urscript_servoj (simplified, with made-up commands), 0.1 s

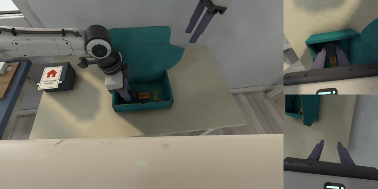R joints 102 28 -105 55 -67 84 -69, 605 -214 172, -1 18 -98, 100 6 0, 52. L joints 85 31 -99 108 84 -70 -9, 408 53 43, 1 -17 -98, 100 6 0, 38. Torso joints 336. Base. Head -1 60. Camera 136 -1 508, 50 -1 -87, -2 -100 0
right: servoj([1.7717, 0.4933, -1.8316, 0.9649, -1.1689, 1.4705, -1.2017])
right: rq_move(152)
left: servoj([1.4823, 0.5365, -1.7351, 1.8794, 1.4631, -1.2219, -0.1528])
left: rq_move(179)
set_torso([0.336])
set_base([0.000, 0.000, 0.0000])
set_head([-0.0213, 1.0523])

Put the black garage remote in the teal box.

left: servoj([1.4497, 0.5300, -1.7540, 1.8679, 1.4191, -1.1953, -0.1477])
left: rq_move(198)
set_base([0.000, 0.000, -0.0001])
set_head([-0.0218, 1.0506])
